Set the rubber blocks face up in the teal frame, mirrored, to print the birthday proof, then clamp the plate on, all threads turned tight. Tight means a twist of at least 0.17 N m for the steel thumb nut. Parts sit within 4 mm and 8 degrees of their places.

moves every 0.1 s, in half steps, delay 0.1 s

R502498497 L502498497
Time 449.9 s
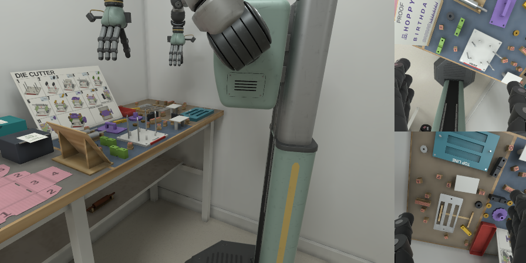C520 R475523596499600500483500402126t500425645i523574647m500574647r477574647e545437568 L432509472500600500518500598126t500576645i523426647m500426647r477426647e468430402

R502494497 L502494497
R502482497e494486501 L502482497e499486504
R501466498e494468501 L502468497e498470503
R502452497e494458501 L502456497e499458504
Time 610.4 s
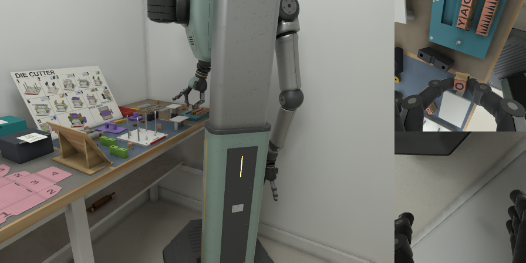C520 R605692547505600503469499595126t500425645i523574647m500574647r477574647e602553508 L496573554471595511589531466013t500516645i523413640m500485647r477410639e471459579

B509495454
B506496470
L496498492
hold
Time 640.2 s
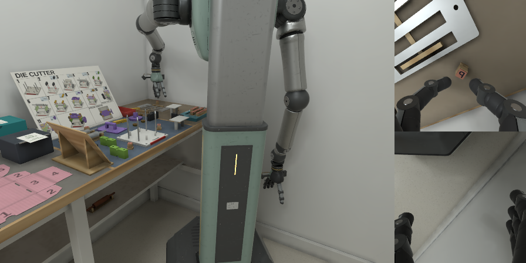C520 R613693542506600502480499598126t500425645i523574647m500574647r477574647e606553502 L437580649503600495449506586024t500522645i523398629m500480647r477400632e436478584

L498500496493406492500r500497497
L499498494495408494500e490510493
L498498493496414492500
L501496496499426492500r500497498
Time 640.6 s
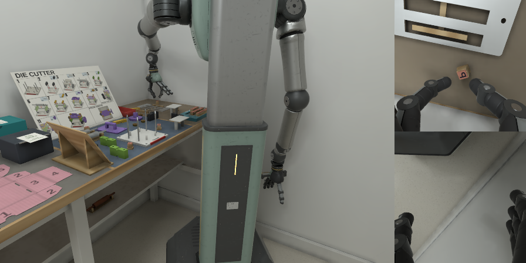C520 R613693542506600502480499598126t500425645i523574647m500574647r477574647e606553502 L436580649511599495410512541024t500522645i523398629m500480647r477401632e438483584

L498502496499446494500
L500508497500470497500r500496496
L502510497500486500500r500498498
L502508497
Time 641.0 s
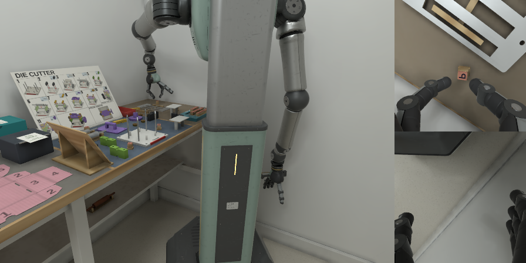C520 R613693542506600502480499598126t500425645i523574647m500574647r477574647e606553502 L436582649517598500402517500024t500522645i523398629m500480647r477398630e432485580

L502504497
hold
hold
hold
hold
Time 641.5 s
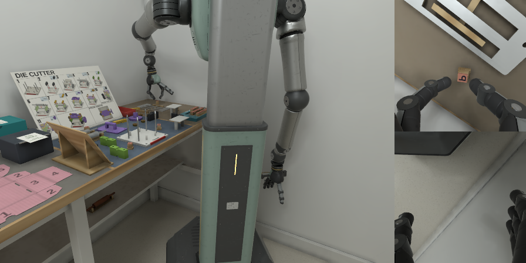C520 R613693542506600502480499598126t500425645i523574647m500574647r477574647e606553502 L436583649517599500401517499024t500522645i523398629m500480647r477397629e432486580

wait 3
L501502496
L501510496
L500516497
L501518498
L502514497
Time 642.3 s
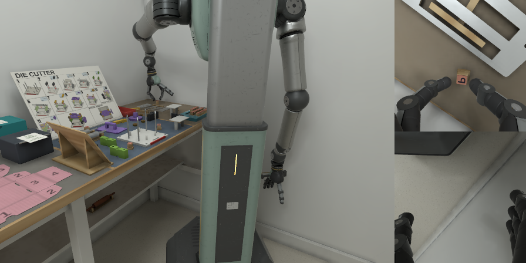C520 R613693542506600502480499598126t500425645i523574647m500574647r477574647e606553502 L436585649517599500401517499024t500522645i523398629m500480647r477397629e433487581

L502510497t500498500m500503500
L501506496t500495500m500506500
hold
L500498497t500495500m500506500
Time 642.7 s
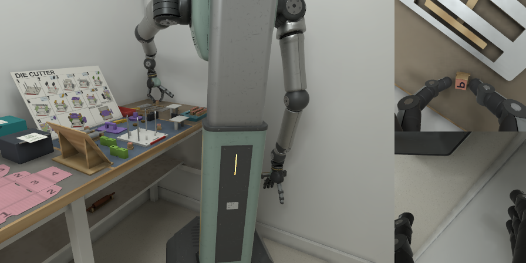C520 R613693542506600502480499598126t500425645i523574647m500574647r477574647e606553502 L437588649517599500401517499021t500520645i523398629m500482647r477397629e435489581

Lt500495500m500506500
Lt500498499m500504498
Lt500496498i500504503m500508496r500504504
L502492497i500506505r500506505
